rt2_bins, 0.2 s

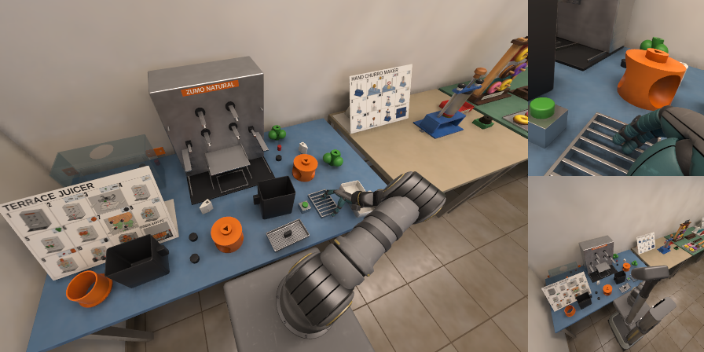R 349 -289 27, 4 53 -85, 100 -3 4, 73, tips 13 -4 105, 18 82 105, 3 82 105. Base. Camera 11 130 783, 60 -23 -77, -36 -93 0

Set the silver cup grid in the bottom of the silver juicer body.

0 128 129 126 128 128 128 26 128 128 128 128 128 128 128 128 128 128 128 128
